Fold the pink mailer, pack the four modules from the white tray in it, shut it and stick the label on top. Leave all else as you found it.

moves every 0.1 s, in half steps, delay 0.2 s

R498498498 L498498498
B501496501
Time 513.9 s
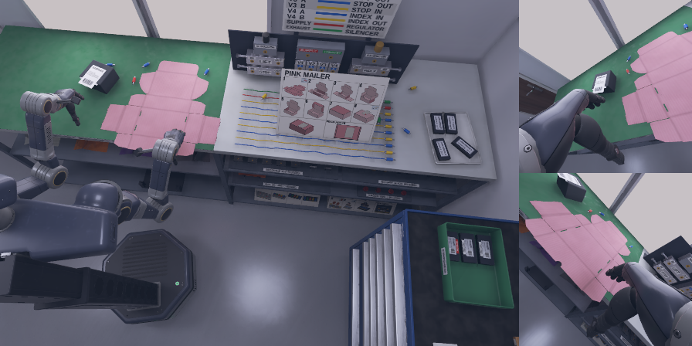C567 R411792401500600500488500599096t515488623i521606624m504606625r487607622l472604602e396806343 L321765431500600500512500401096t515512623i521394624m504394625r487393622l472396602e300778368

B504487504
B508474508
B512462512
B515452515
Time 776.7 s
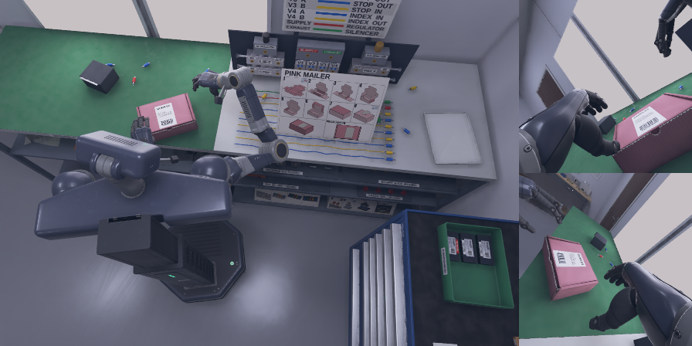C567 R441776456477597511414474543082t515498625i521595626m504595626r488596622l472596607e510782393 L385784420481565574516576437067t515495624i521412625m504412625r487411622l473409609e348824334

hold
hold
hold
hold
R498498496
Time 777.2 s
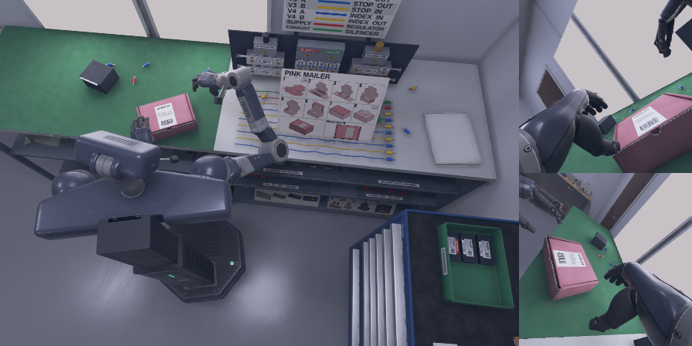C567 R441776456477597511414474543083t515498624i521595626m504596626r488596622l472597606e510782393 L385784420481565574516576437067t515495624i521412625m504412625r487411622l473409609e348824334

hold
hold
hold
hold
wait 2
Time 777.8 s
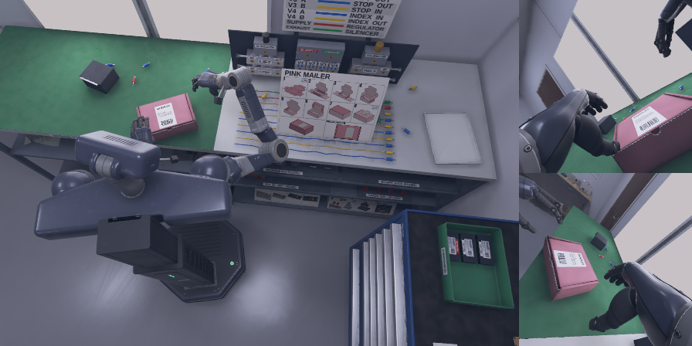C567 R441776456477597511414474543083t515498624i521595626m504596626r488596622l472597606e510782393 L385784420481565574516576437067t515495624i521412625m504412625r487411622l473409609e348824334

hold
hold
hold
hold
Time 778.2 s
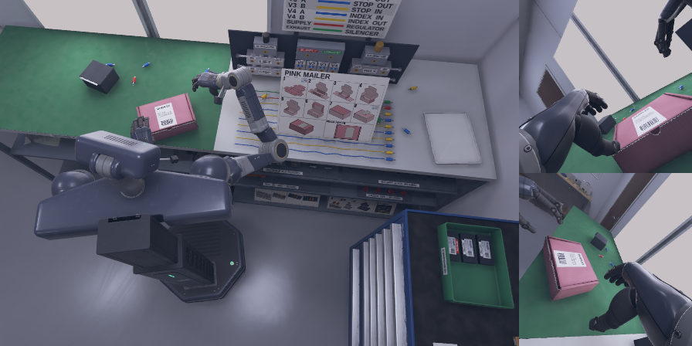C567 R441776456477597511414474543083t515498624i521595626m504596626r488596622l472597606e510782393 L385784420481565574516576437067t515495624i521412625m504412625r487411622l473409609e348824334

done
